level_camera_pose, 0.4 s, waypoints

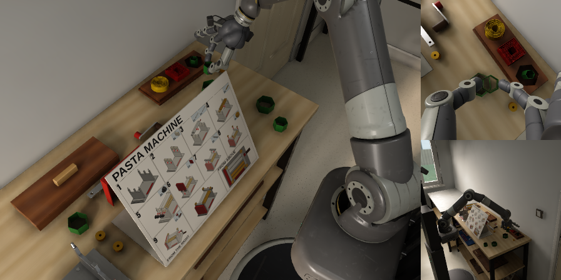R 44 803 939, -48 88 -8, -20 -2 98, 29, tips 0 -28 176, 30 119 162, 0 24 178, -30 116 164. Base. Camera 915, 4 79 61, 100 -5 0
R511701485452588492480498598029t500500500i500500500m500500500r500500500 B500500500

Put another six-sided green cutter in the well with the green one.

R500703509453587511518497598014t500502499m500497499
